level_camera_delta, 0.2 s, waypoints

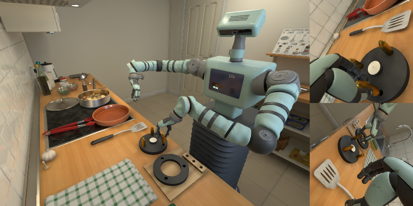R -132 367 818, -28 95 -13, 43 0 -90, 44, tips 12 11 104, 18 68 105, 4 67 105. L 40 462 578, 1 100 0, 100 -1 1, 12, tips 13 -28 104, 17 -52 105, 3 -53 105. Base. Camera 1437, 0 44 90, 100 1 0

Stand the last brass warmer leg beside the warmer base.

R500500500500500500501t500500500i500500500m500500500 L500500501500500501488t500493498i500504499m500503499 B500500500
